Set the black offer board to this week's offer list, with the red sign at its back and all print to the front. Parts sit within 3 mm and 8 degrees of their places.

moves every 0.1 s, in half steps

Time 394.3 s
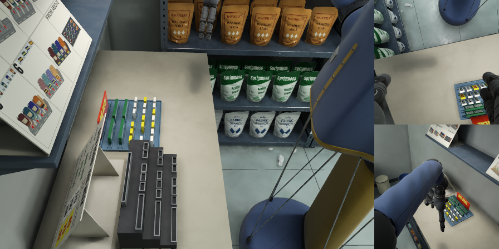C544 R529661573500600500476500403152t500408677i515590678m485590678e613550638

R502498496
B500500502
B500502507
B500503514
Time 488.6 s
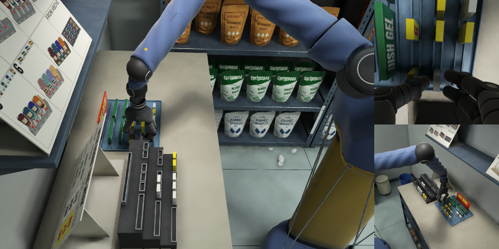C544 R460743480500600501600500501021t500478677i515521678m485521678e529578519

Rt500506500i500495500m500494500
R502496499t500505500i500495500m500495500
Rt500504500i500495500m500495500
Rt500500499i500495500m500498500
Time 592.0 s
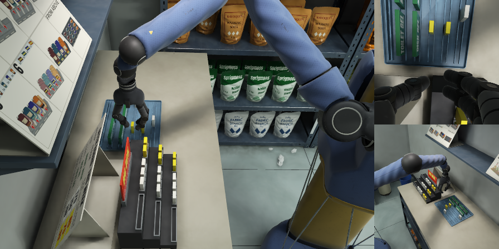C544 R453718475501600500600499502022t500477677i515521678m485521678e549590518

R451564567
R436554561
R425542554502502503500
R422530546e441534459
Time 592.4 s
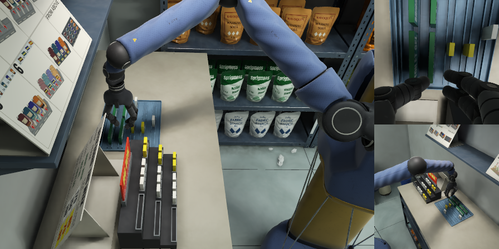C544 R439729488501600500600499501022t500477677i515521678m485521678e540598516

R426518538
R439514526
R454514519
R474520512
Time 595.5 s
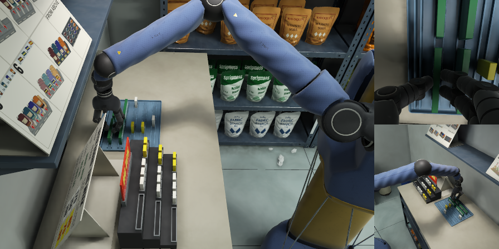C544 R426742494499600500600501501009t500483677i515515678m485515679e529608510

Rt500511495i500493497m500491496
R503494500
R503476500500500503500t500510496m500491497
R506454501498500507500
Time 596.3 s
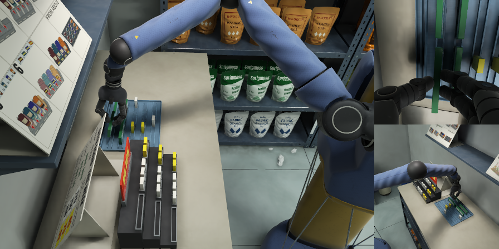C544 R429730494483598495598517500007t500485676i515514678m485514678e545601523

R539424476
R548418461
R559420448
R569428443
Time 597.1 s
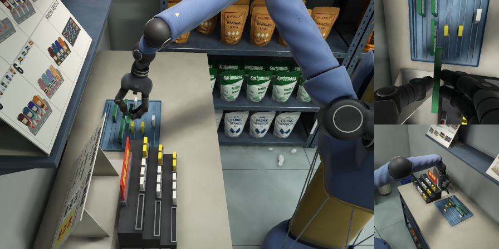C544 R455702474476597494597524499007t500485676i515514678m485514678e569586531

R586468428e499582561
R583470427e491570547
R582472423e489534518
R583472417
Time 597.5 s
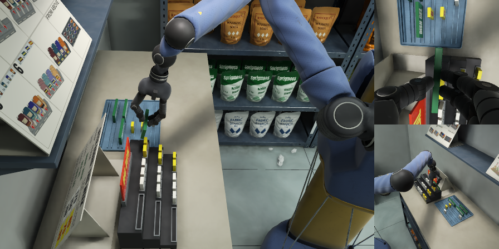C544 R472696459475597493597525499007t500485676i515514678m485514678e571598541

R579474413
R574478412
R567482412
R558484414e469480466
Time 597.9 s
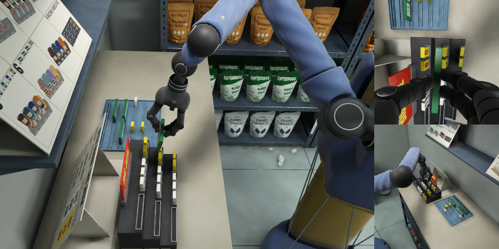C544 R487692442475597494597525499007t500485676i515514678m485514678e569594537

R550486407e465468454
R547488397e453472445
R538494391
R530498387
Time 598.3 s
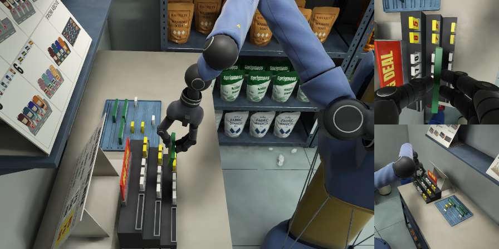C544 R496689421476597494597524499007t500485676i515514678m485514678e560587525

R519506388
R513516390
R509534398
R507550410
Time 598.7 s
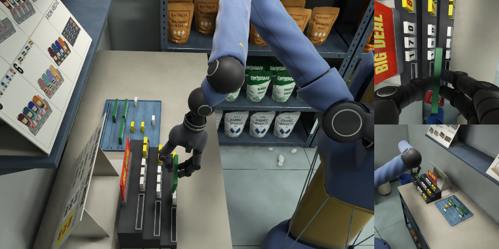C544 R498693399477597494597523499007t500485676i515514678m485514678e543587508

R508570424
R507584442
R507594460
R505596474e444554465
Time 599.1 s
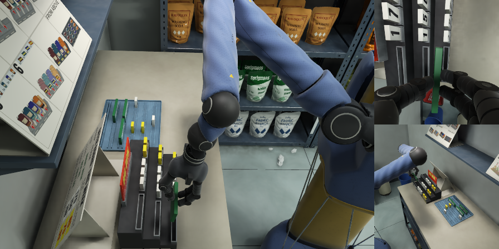C544 R499711385477597494597523499007t500485676i515514678m485514678e527595494

R504590485i500492497e454550472
R505576494
R504558499
R504540502
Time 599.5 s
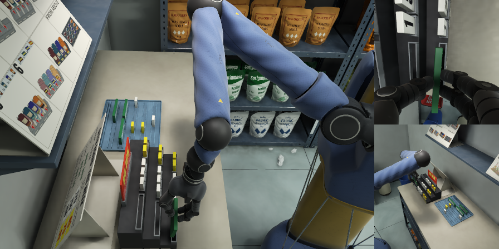C544 R499728383477597494597523499007t500485676i515514678m485514678e519604489

R504522502
hold
hold
hold
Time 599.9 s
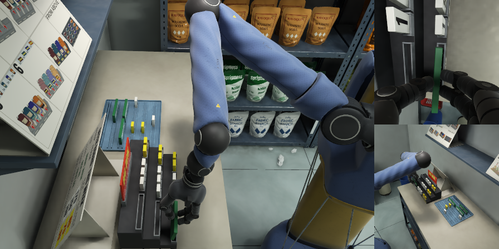C544 R499731383477597493597523499007t500485676i515514678m485514678e518605488

hold
hold
hold
R504496502
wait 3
R502504503498498501500
R505512504
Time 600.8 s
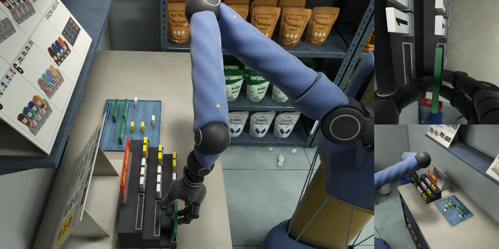C544 R499732383477597493597523500007t500485676i515514678m485514678e518606489

R508510504500500503500
R508502501498502501500
R506498501499504498500
R504498502499504496500
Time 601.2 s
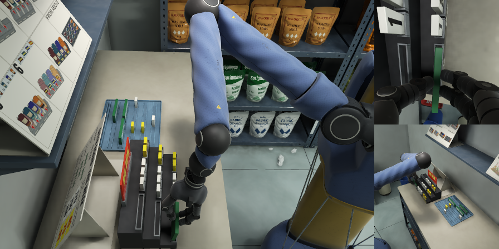C544 R500733383476597492597524499007t500485676i515514678m485514679e518606489

R499500506500500490500
R494502509502496483500
R492502506504494479500
R492504499507496480500
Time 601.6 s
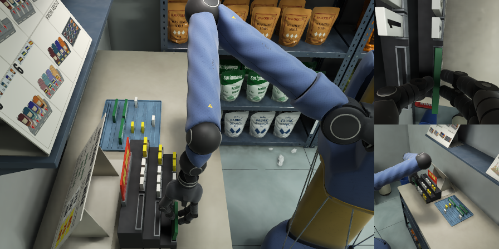C544 R499734384487599493599513501007t500485676i515514678m485514679e518607490

R491508494508498481500
R494508492508498484500
hold
R503498500
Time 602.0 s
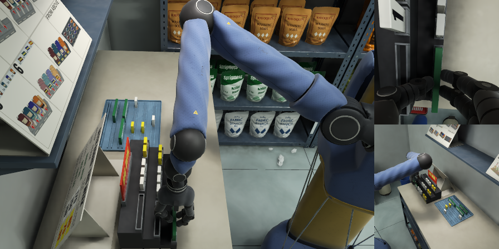C544 R498736383498600498600502503007t500485676i515514678m485514679e514611486

hold
hold
Rt500507498i500494498m500493498
Rt500502499i500498499m500498499
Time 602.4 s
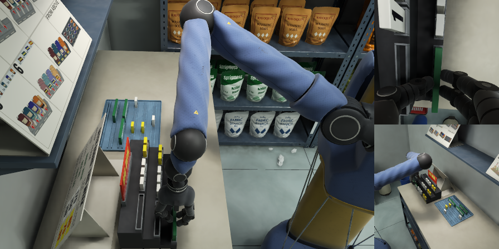C544 R498736383498600498600502503007t500484676i515514678m485514679e514611486

Rt500499500i500501500m500501500
Rt500498500i500502500m500502500
Rt500497500i500503500m500503500
Rt500496500i500504500m500504500
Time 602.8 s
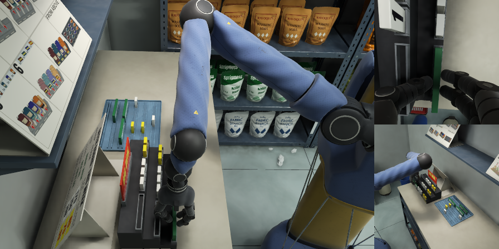C544 R498736383498600498600502503013t500481677i515517678m485517679e514611486

Rt500495500i500505500m500506500
hold
Rm500503499
hold
R503494500i500501500
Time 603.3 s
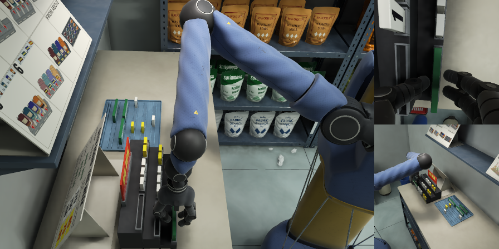C544 R498736383498600498600502503022t500477677i515521678m485522678e514611486

R501478502
R502460506
R504454525
R506458548
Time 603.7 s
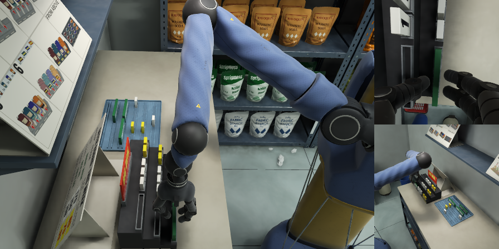C544 R498730385498600498600502503023t500477677i515522678m485522678e517607488

R505462576502500499500
R506466598
R505468609
R505470614
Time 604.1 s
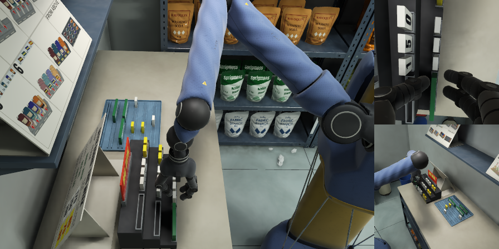C544 R499724404498600498600502503023t500477677i515522678m485522678e531597503

R499472611
R494474612
R487474612
R481476612502502499500
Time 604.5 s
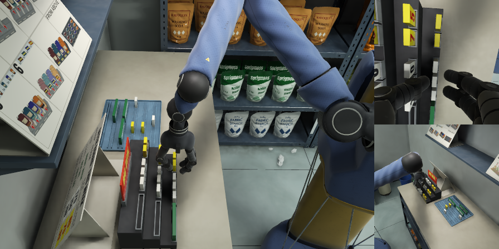C544 R497719427498600498600502503023t500477677i515522678m485522678e549589517

R476480608
R468482607
R460488603503500500500
R449494599
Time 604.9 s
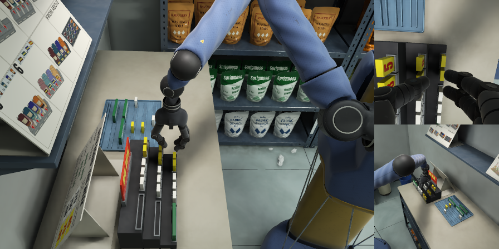C544 R491715450499600498600501502023t500477677i515522678m485522678e562586526

R439504591
R429512586
R422518576503502500500
R416522571
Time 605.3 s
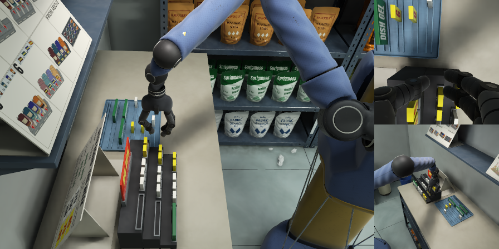C544 R476718469499600498600501502023t500477677i515522678m485522678e562586526

R413526563
R412530556
R410532553
R409532551e432542473
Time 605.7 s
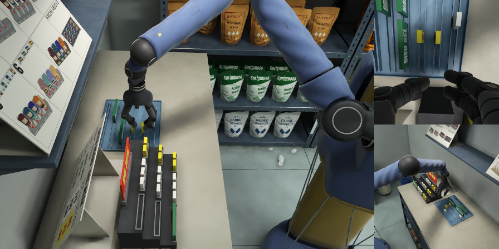C544 R458724482500600499600500501023t500477677i515522678m485522678e553591522

R415530549e434544472
R421528545e437542470
R436526535e445540474
R452522523502500503500e453536478
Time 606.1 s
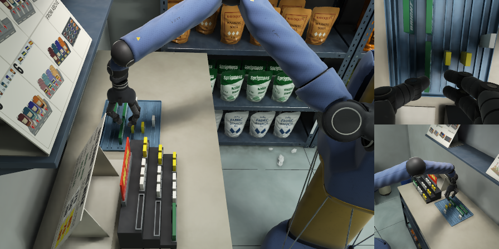C544 R441731493500600499600500501023t500477677i515522678m485522678e542598518

R474524512e464532485
R490524503e474528492
R500516497501500502500
R502504499
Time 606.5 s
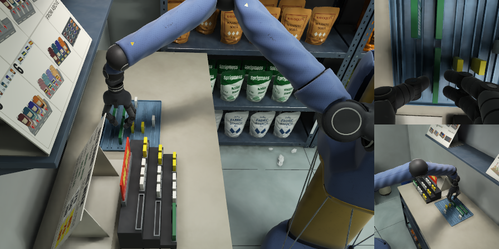C544 R437736495500600500600500501023t500477677i515522678m485522678e539602516

hold
hold
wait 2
R502498496
hold
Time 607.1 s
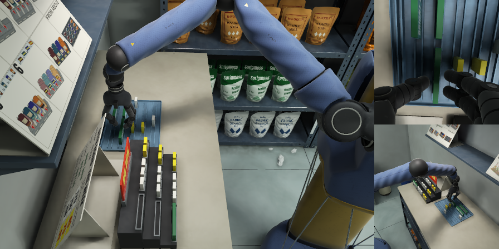C544 R437736494499600500600501501023t500477677i515522678m485522678e539602516

hold
hold
R502514499
R500530500
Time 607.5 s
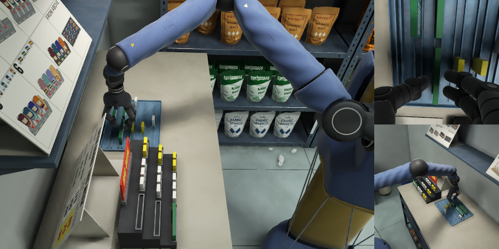C544 R437738494499600500600501501023t500477677i515522678m485522678e538602516

R500532500
R502520499
R503508498
hold
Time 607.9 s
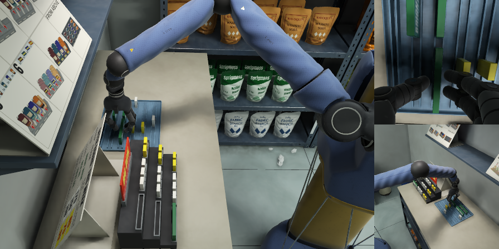C544 R437743494499600500600501501023t500477677i515522678m485522678e537605517

hold
Rt500505500i500496500m500496500
Ri500495500
Rt500505500m500496500
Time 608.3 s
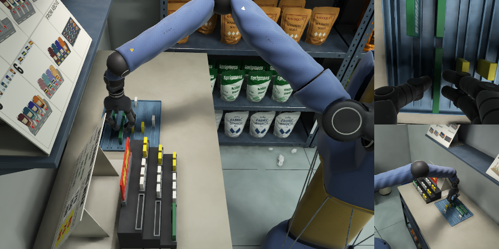C544 R437743494499600500600501501015t500481677i515518678m485519678e537605517

Rt500505500i500495500m500496500
Rt500505500i500495500m500496500
Rt500505500i500495500m500496500
Rt500501500i500499500m500499500
Rt500505498i500497499m500497499
Rt500508496i500494497m500495498
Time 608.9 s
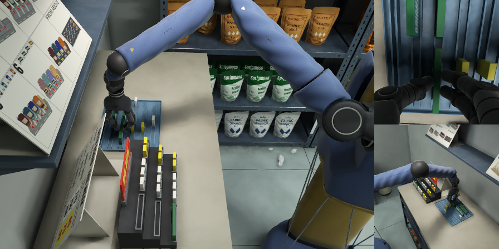C544 R437742494499600500600501501009t500484677i515516679m485516678e537605517

Rt500511495i500492496m500493497
R502494499
R502476499i500491497m500492497
R506456498
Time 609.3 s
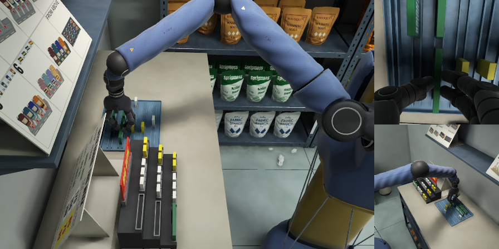C544 R437741494499600500600501501007t500486676i515515678m485516678e537604516

R524440492
R545428483
R563418480500500503500e550460523
R569416478498500504500
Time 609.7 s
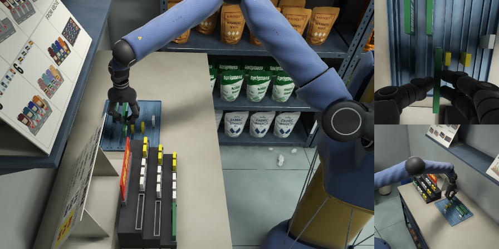C544 R445727492498600501600502501007t500486676i515515678m485516678e546595519

R572414476498500504500
R574416475497500502500
R573418467497500502500
R574422459497500502500
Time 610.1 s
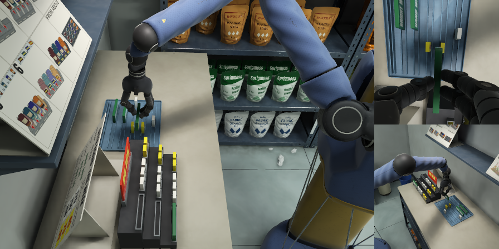C544 R460710486494600499600506501007t500486676i515515678m485516678e563584525

R572434443498500504500e547494529
R570448430498500504500e525542556
R560468417495500504500e498564554
R550486407497500502500e481544524
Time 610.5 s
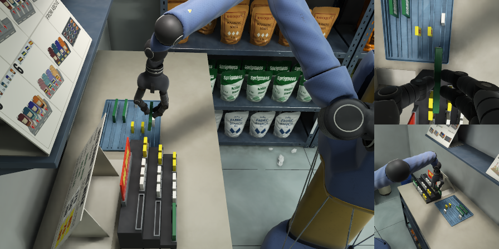C544 R474699473490599498599510501007t500486676i515515678m485516678e572588535

R542506396498500504500
R534518389498500504500
R528522391498500504500
R523522395496500505500e446508465
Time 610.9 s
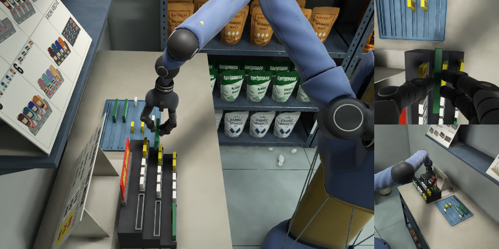C544 R480702451486599497599514500007t500486676i515515678m485516678e565592533

R522520393496500505500e446500458
R520516390496500505500
R517512387496500505500
R515508386496498505500
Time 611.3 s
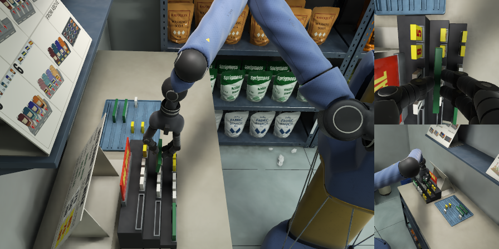C544 R484706428482598496598518500007t500486676i515515678m485516678e552592523

R511502389496498505500
R510498390496500505500
R509498388
R509502388498500504500
